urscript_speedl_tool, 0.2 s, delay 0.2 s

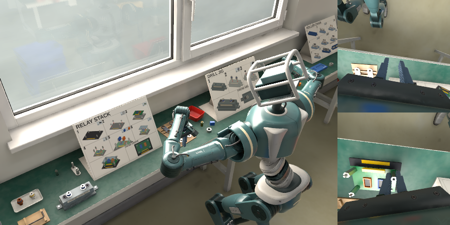R 772 1186 1813, -1 100 1, -55 0 -83, 14. L 61 1098 1145, 0 100 -1, -84 0 -54, 28. Base. Camera 1229, 0 61 79, 100 0 0

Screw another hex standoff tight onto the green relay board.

speedl(in_tool([-0.001, 0.002, 0.000, -0.01, -0.01, -0.01]), a=5) # right
rq_move(191) # right
speedl(in_tool([0.000, 0.000, 0.000, 0.00, 0.00, 0.00]), a=5) # left
rq_move(191) # left
set_base([0.000, 0.000, 0.00])
